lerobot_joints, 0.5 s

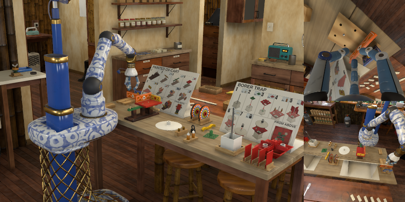R joints -32 37 -12 84 8 62 12, 537 208 99, -2 -2 -100, 99 11 -2, 30, tips 0 -23 146, 20 12 147, -20 12 147. Torso joints 492. Base. Camera -1135 -1701 751, 67 68 -28, 71 -70 1
{"j1.pos": -31.6, "j2.pos": 36.7, "j3.pos": -11.8, "j4.pos": 83.9, "j5.pos": 7.6, "j6.pos": 61.6, "j7.pos": 12.0, "grip.pos": 21, "thumb_x.pos": 0.0, "thumb_y.pos": -23.3, "thumb_z.pos": 146.4, "index_x.pos": 19.6, "index_y.pos": 11.8, "index_z.pos": 146.8, "middle_x.pos": -19.5, "middle_y.pos": 11.7, "middle_z.pos": 146.7, "t1.pos": 491.9, "forward.pos": 0.0, "left.pos": 0.0, "turn_left.pos": 0.0}

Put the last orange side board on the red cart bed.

{"j1.pos": -30.5, "j2.pos": 41.3, "j3.pos": -12.5, "j4.pos": 78.0, "j5.pos": 9.6, "j6.pos": 62.1, "j7.pos": 16.2, "grip.pos": 21, "thumb_x.pos": 0.0, "thumb_y.pos": -23.1, "thumb_z.pos": 146.4, "index_x.pos": 19.3, "index_y.pos": 11.7, "index_z.pos": 146.0, "middle_x.pos": -19.6, "middle_y.pos": 11.7, "middle_z.pos": 146.7, "t1.pos": 491.9, "forward.pos": 0.0, "left.pos": 0.1, "turn_left.pos": 0.0}
